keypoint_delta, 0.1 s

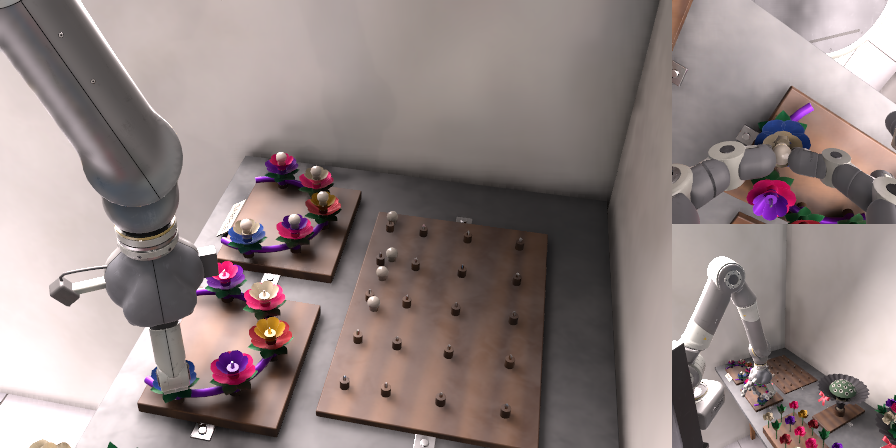R -188 689 639, 0 100 0, -29 0 96, 9, tips 0 -19 157, 30 96 176, 0 13 160, -30 95 176. Base. Camera 1565, 0 61 79, 100 0 0

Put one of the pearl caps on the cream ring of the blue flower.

R501502500497500509502500492t500503498i500500500m500495498r500500500 B500500500
